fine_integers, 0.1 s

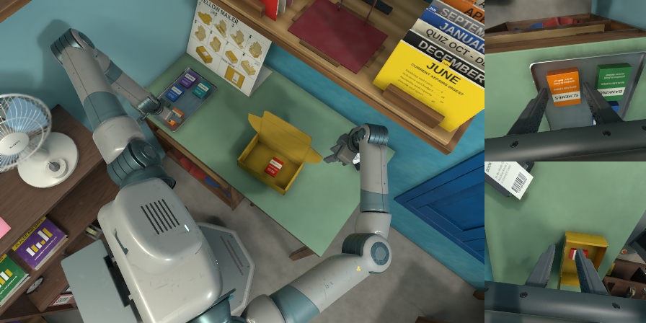R 681 65 254, -11 24 -97, -91 -41 0, 40. L 264 651 29, 32 13 -94, -37 93 0, 68. Base. Camera 166 -136 1369, 18 30 -94, 86 -52 0
68063,6507,25437,-25024,16232,3301,3984,26403,65124,2895,-5334,27475,941,6797,0,0,0

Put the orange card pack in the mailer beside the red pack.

68031,6433,25466,-25016,16229,3309,3984,26388,65075,2270,-5343,27476,988,6797,-2,4,4
